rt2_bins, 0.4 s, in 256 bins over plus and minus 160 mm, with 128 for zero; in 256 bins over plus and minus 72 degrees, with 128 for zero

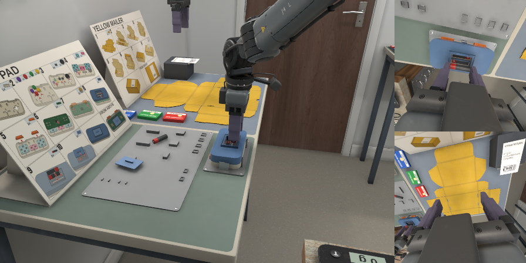R 370 -268 257, 0 0 -100, 0 -100 0, 94. L 97 172 73, 1 0 -100, 0 -100 0, 48. Base. Camera 9 964 470, 21 -87 -45, -97 -24 0

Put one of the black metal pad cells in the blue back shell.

0 128 128 128 128 128 128 0 128 128 123 128 128 128 140 128 128 128
